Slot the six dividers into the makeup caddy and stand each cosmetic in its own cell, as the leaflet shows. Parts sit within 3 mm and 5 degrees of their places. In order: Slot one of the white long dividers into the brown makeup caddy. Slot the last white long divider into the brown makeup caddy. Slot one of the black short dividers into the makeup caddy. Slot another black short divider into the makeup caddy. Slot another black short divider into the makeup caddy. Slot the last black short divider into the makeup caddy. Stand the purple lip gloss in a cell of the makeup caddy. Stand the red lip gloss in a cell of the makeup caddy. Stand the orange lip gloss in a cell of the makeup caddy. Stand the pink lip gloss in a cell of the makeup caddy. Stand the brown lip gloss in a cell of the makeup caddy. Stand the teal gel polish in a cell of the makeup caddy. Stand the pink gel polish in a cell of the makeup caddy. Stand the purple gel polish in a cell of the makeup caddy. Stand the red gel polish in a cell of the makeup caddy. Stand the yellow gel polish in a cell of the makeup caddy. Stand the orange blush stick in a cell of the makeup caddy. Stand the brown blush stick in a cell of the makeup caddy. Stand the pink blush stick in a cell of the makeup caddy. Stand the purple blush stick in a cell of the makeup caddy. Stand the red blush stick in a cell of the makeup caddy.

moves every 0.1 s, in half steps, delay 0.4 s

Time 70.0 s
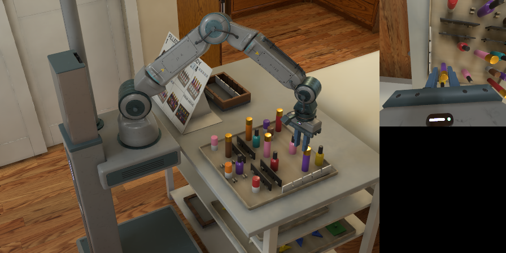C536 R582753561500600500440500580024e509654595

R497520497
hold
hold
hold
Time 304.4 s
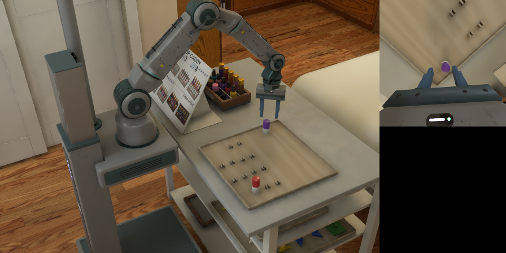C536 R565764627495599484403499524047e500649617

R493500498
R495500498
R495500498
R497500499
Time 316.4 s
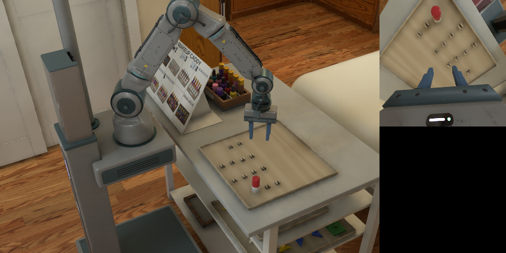C536 R549756578499600497402499521047e490636588

R472518421
R475508450
R486504469
R498506484
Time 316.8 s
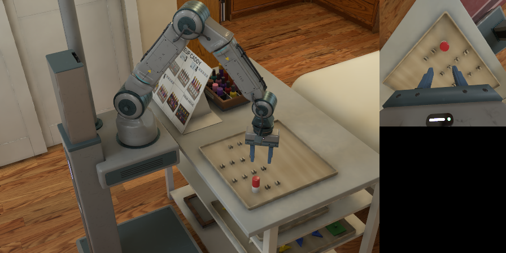C536 R547763555499600499402499521047e490638576

hold
hold
hold
hold
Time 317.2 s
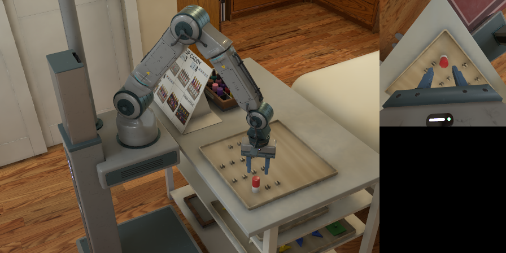C536 R543764546500600500402500521047e489638570

hold
R497504497
R495502498
hold
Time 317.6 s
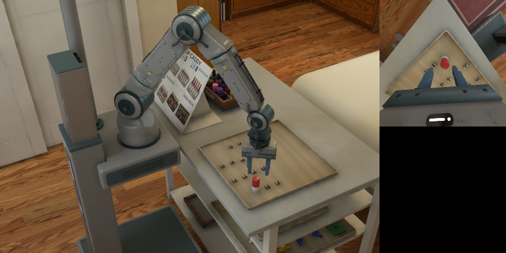C536 R543764545500600500402500521047e489638569

hold
hold
R493512498
R489526498
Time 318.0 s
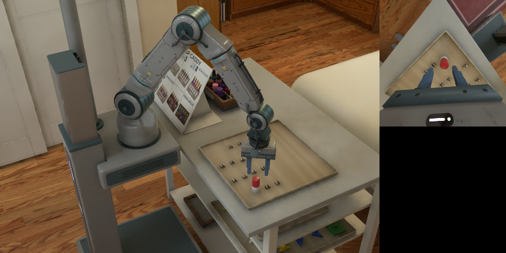C536 R543765545500600500402500521047e489638569

R489544498502502499500
R490552497
R495544498
R497528499
hold
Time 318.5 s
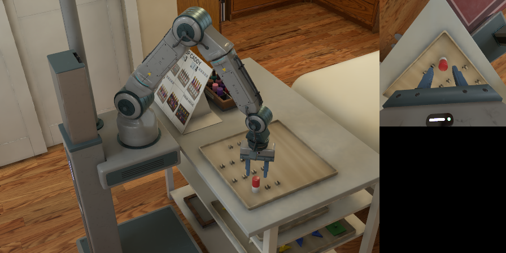C536 R542768545500600500402500521047e489639569

hold
R499502496
R499502496500500500460
R499502498500500500460
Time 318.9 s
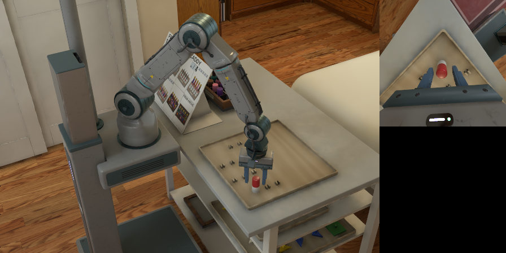C536 R541775545500600500402500522047e493643566

R497502499500500500474
R497502499
hold
hold
